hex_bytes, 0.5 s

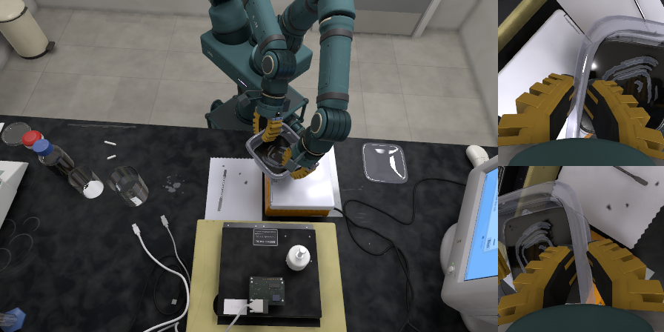R 51 763 514, -15 85 -50, -56 34 75, 6. L 126 763 407, -29 96 -3, -59 -15 79, 7. Camera 970, 1 88 48, 100 -1 0

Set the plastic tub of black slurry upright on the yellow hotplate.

5D65768FB8008047E1FFF6544E87F97FC80B7D0FE0
